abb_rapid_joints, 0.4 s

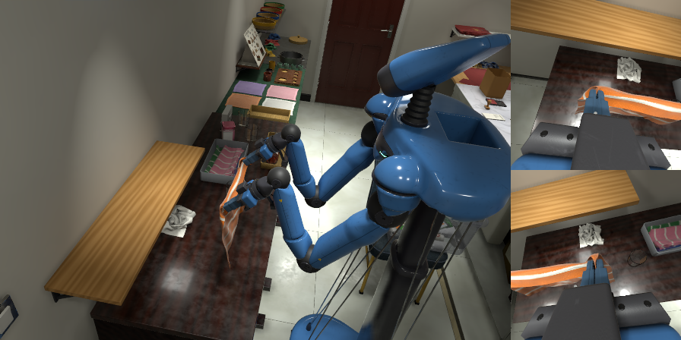R joints -6 23 137 -5 -114 3, 555 -185 374, 72 0 -70, 0 -100 -1, 5. L joints -17 24 133 -13 -113 7, 561 108 371, 72 -1 -70, -2 -100 0, 2. Torso joints 789. Base. Camera 345 1110 1247, 11 -81 -57, -98 -18 7
T_ROB_R: MoveAbsJ [-6.1,23.0,137.3,-4.8,-114.4,2.6], vmax, fine, tool0;
T_ROB_R: g_MoveTo 5.1;
T_ROB_L: MoveAbsJ [-17.4,24.1,133.3,-12.6,-112.5,6.8], vmax, fine, tool0;
T_ROB_L: g_MoveTo 2.3;
Set_torso [789.1];
Set_base [0.0,0.0,0.0];

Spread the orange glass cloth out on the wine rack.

T_ROB_R: MoveAbsJ [-5.7,22.8,137.5,-4.5,-114.5,2.6], vmax, fine, tool0;
T_ROB_R: g_MoveTo 2.8;
T_ROB_L: MoveAbsJ [-17.9,24.2,133.4,-13.0,-112.6,6.9], vmax, fine, tool0;
T_ROB_L: g_MoveTo 2.7;
Set_base [0.5,0.5,0.0];
